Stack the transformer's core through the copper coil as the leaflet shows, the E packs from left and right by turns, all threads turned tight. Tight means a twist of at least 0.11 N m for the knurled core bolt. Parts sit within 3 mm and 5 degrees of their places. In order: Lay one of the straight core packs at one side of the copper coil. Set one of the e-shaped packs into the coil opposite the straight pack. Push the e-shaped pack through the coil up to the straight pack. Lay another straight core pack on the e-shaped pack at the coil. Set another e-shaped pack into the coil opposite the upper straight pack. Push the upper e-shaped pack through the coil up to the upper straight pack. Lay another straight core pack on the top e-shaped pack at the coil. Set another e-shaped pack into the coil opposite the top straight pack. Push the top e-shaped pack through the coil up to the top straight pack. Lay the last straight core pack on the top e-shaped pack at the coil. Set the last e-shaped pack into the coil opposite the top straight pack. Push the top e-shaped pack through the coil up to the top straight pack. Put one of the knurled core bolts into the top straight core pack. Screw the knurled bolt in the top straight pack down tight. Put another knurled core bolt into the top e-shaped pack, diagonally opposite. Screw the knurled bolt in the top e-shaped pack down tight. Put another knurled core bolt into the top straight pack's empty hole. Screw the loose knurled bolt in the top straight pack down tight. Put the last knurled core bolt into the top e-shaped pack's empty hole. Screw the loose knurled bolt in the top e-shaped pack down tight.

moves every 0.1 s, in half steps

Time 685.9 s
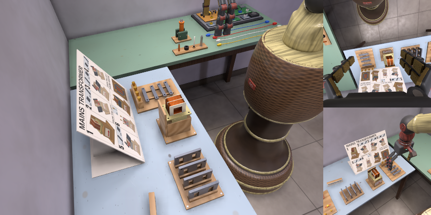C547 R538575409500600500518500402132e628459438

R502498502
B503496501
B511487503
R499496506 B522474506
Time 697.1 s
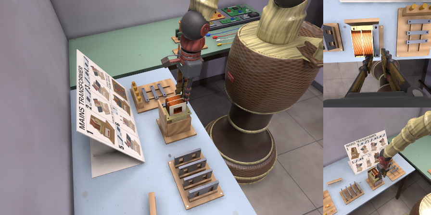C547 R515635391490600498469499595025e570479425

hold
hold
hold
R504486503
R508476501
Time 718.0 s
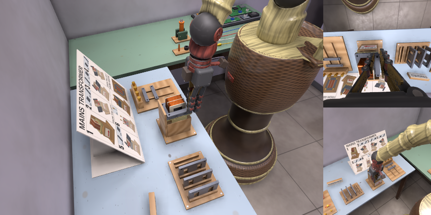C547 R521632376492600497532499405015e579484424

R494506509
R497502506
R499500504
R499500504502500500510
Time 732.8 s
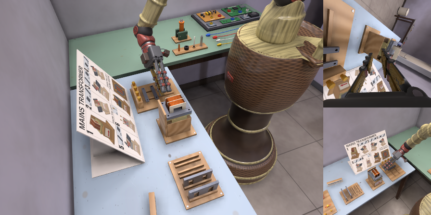C547 R495639407530554422555423468025e538517460

R485506516542456536500
R489510514542456536500
R489510514542456536500
R491510515541456534500
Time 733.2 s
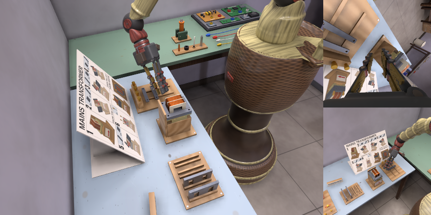C547 R492642410533581452581450470025e542509451

R491512517541454534500
R492514519538452536500
R492516519534450535500
R494516521532450534500
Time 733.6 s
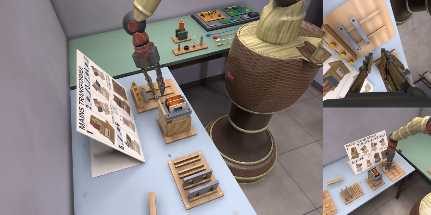C547 R490645414521596484597477491025e548504442

R494518523531448532500
R494518521525452529500
R494516519518458524500
R499512516513468517500
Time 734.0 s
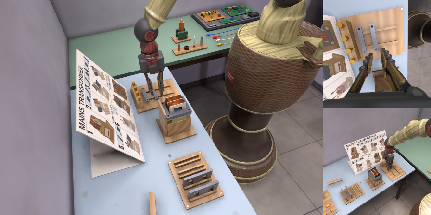C547 R487649418503600506597496522025e554503437

R500506512508480510500
R503504507503490505500
R501500504
hold
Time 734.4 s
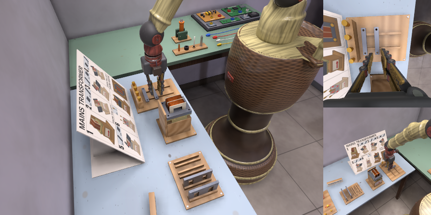C547 R487651419497600509595500532025e555502436

hold
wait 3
R504496503
hold
hold
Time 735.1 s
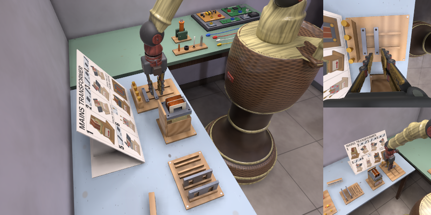C547 R487650419497600509595500531025e555502436

hold
R502510500
R502524498502500500500
R502532500
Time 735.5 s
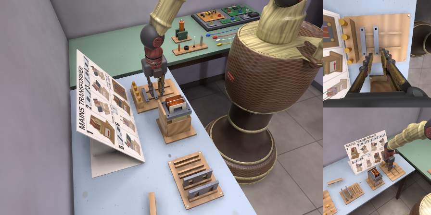C547 R488654419497599510595499531025e554504436

R502528500
R502522502
R502516502
R501510504
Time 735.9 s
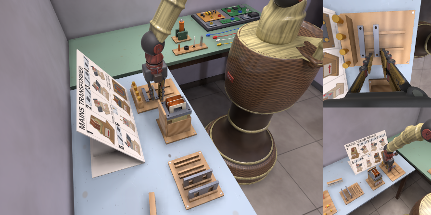C547 R487659419497599510595499531025e552507434

R502504502
hold
hold
R502496502500500500475
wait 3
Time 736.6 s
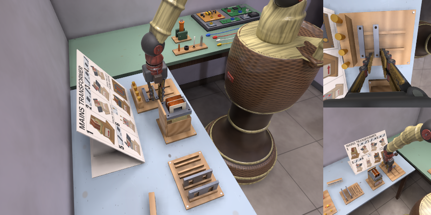C547 R487659419497599510595499531025e551508434

hold
hold
hold
hold
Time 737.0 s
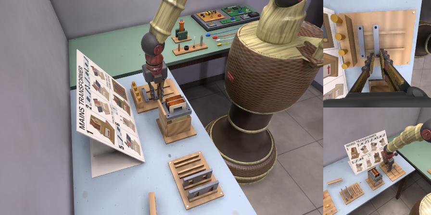C547 R487659419497599510595499531015e551508434

hold
hold
hold
hold
R502484502
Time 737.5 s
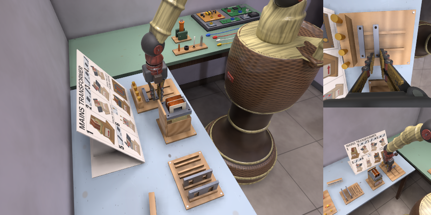C547 R487659419498599510595499531015e551508434

R504472503
R506454499498492502500
R515444495498482502500
R524428490497468504500
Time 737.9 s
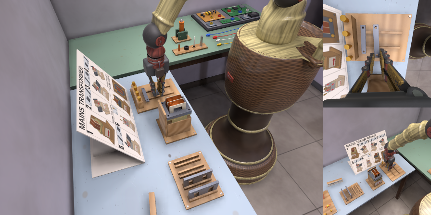C547 R489650418495600508592501539015e556502436

R535420486497458504500
R540424483498448502500
R544436482500444500500
R546450480500440498500
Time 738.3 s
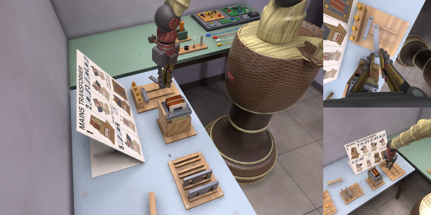C547 R498636414491599505572503570015e568491438

R548460480501438496500
R550464481503436496500
R553466479502436498500
R549468477500436500500
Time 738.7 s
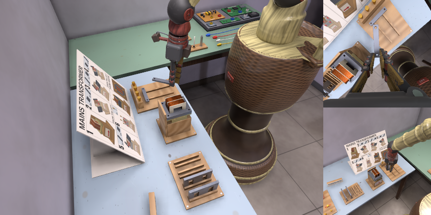C547 R508630409491600502534501594015e578484439

R544474472500436500500
R537480466502438498500
R530488459502440498500
R520496457500446500500
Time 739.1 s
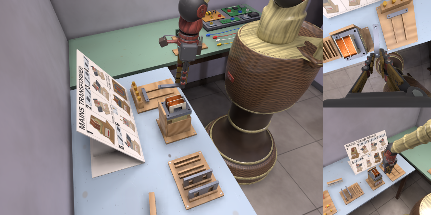C547 R515627401491600499491500600015e583481439

R512502459500454500500
R508502469500466500500
R504500480500478500500
R501498492498490502500
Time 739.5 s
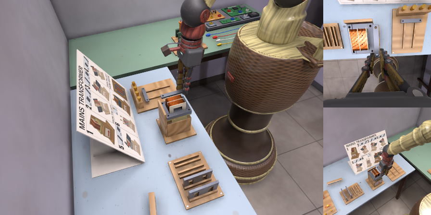C547 R515628395491600498469499595015e583482436

hold
hold
hold
R501502492
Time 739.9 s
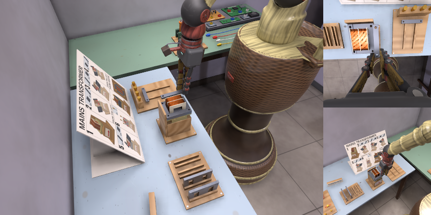C547 R516628395491600497469500595015e583482436

R499510484500500502500
R499512482
R498510487
R499504492
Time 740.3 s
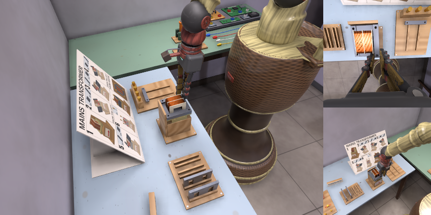C547 R515631391490599497469499595015e581484433

R501502496
R500500500
R500500500500500500510
R502500500500500500508
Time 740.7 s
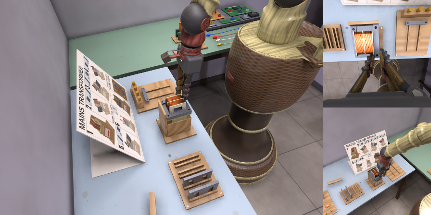C547 R515632391490599498469499595015e580484433

hold
hold
hold
hold
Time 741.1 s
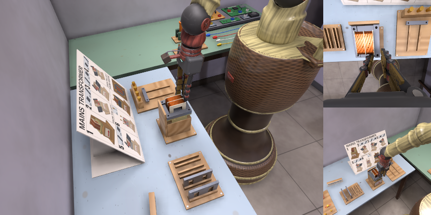C547 R515632391490599497469499595023e580484432

hold
hold
R503486505
R508474503
R527464499501500504500
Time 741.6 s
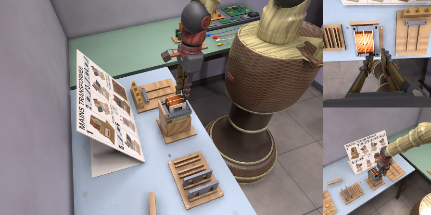C547 R515630391490599497469500595023e581483433

R548462493502498509500
R560462472504496513500
R560470448505494515500
R545488423505494515500
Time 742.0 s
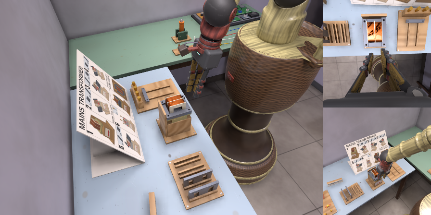C547 R526623385481598499467494594023e593479435

R526506405501492514500
R506520389497494514500
R497528382495496515500
R494532379493500515500
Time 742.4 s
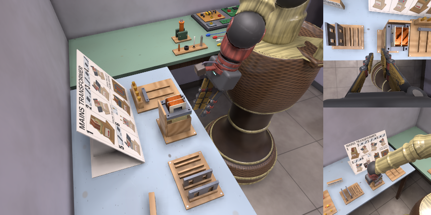C547 R528627363471596499464490593023e592485423

R494532379489500516500
R492532379485502516500
R491532382483504515500
R489528392483504515500
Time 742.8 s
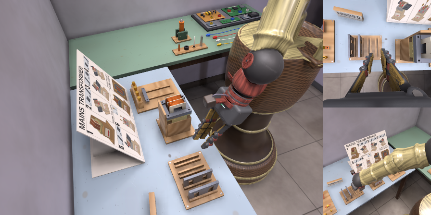C547 R527634338461592493467493594023e590496408

R490526409483502513500
R494516436486502508500
R495508460489502504500
R497500483
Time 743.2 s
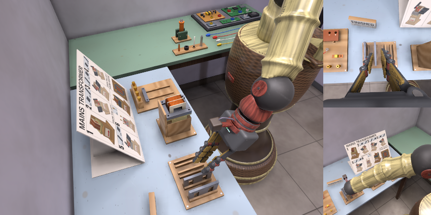C547 R525639323455588487469498595023e590504401

hold
hold
hold
hold
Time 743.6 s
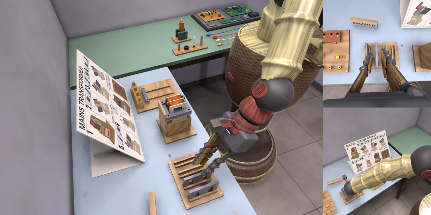C547 R525639322455588486469500595023e590505401

R500496502
R498496502
hold
hold
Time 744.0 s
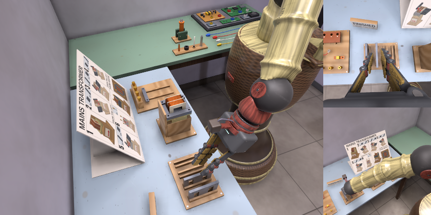C547 R525639322455588486469500595023e590505401

hold
R504508501
R504522499498498502500
R502532500
R502532502
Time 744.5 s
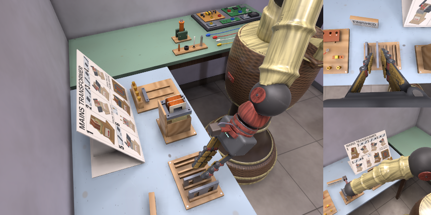C547 R525643321455588485468500595023e590508399

R501526504
R502518502
R502510502
R504506503
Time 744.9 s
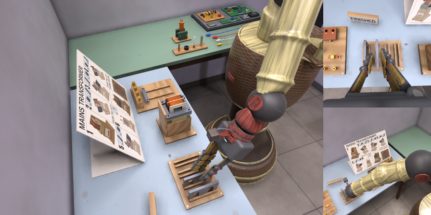C547 R525648322455588484468500595023e589511398

R502500502
hold
R502496502500500500477
R502496502
hold
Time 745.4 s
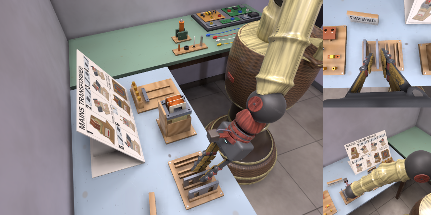C547 R525649322455588485468500595023e589511398

hold
hold
hold
hold
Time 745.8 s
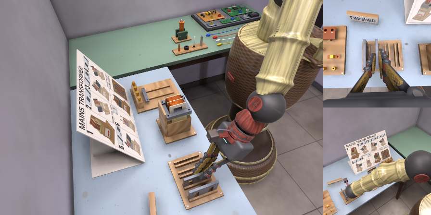C547 R525649322455588485468500595008e589511398

hold
hold
hold
R502488502
R502478502
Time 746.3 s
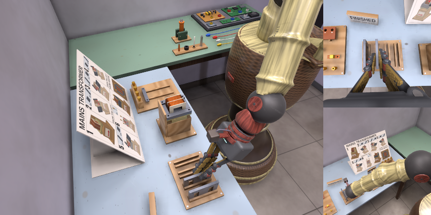C547 R525649322455588485468500595007e589511398

R502462502
R502452502
R502438502501498504500
R503434505506496511500
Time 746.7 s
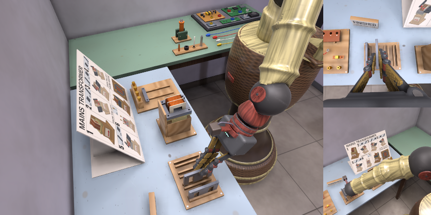C547 R525640322454587485468500595007e590506400

R504434513519494520500
R504436521530492526500
R502448531541490530500
R499466538549490531500
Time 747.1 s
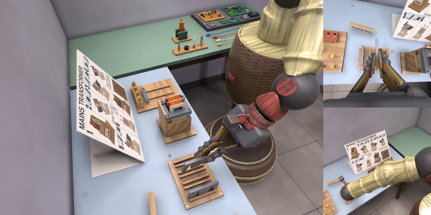C547 R525628325441581497464477590007e595502400

R498482544555494531500
R497490548561496532500
R497494550564498530500
R497494550564500528500
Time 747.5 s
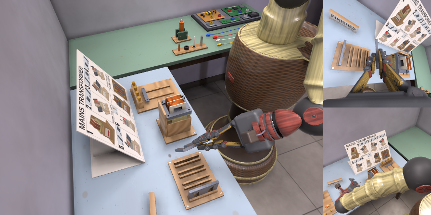C547 R524626334425562525470436570007e598509390

R497496550564504526500
R496500552565508524500
R493508551565514524500
R491516549563518522500
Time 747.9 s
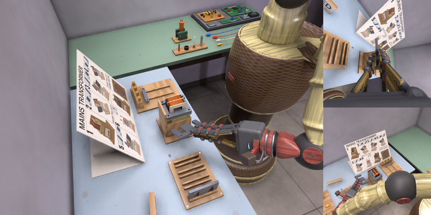C547 R523627344420532551486408536007e597525376

R490522545556520518500
R491526539546518515500
R492522531533514510500
R496516522519510508500
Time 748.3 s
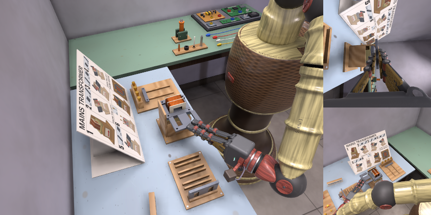C547 R521632351426504567498400504007e591546367

R500504512509504504500
hold
hold
hold
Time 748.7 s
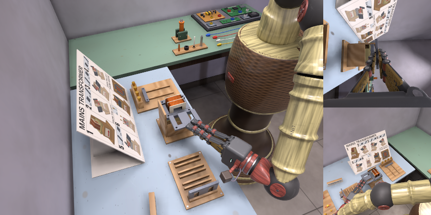C547 R520633353427500568500400500007e590549366

R499498506499500504500
R496500511
R495502515
R495500517
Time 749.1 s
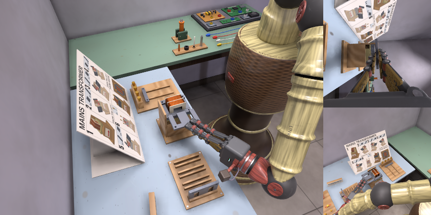C547 R519634354427499568501400500007e589549367

R492500519
R489498516
R489498516
R493496517
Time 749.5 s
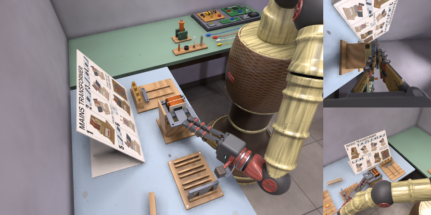C547 R518635357427499569501400500007e588549368

R494496523
R493494527500498502500
R492496531
R493498529
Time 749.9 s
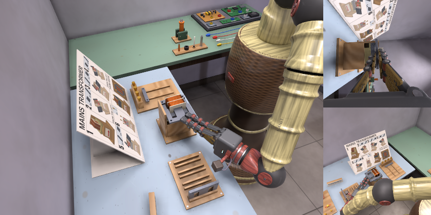C547 R516635362427499568501400501007e587547369

R494500523504500501500
R497498516
R498498510
hold
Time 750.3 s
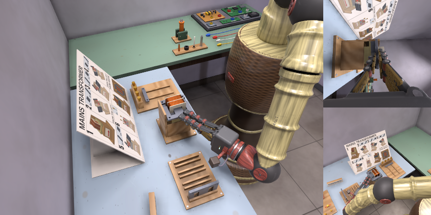C547 R515636365427498568501400499007e586547370

hold
R502496502498500502510
R502496502498500502507
hold
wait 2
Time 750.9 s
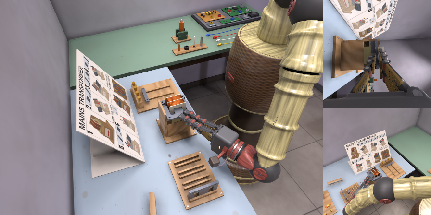C547 R515636365427498568502400499007e586547370

hold
hold
hold
R502496500500500500500
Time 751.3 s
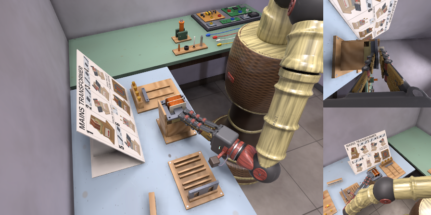C547 R515636365427498568502400499015e586547370

R504496491
R506496481
R503496474
R500494476
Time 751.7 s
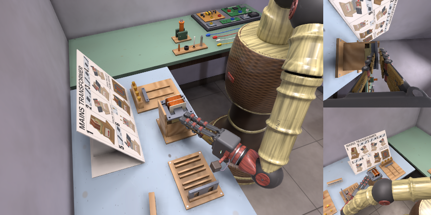C547 R515636361427498568502400499015e586549369

R495486485
R491478496
R489482514
R491490527
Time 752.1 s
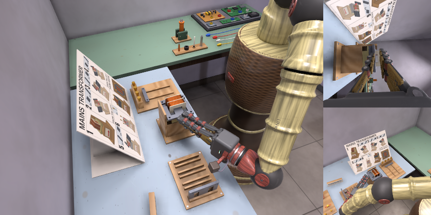C547 R513633361427498568502400499015e585547369

R492496531
R493496527
R494496521
R497496518
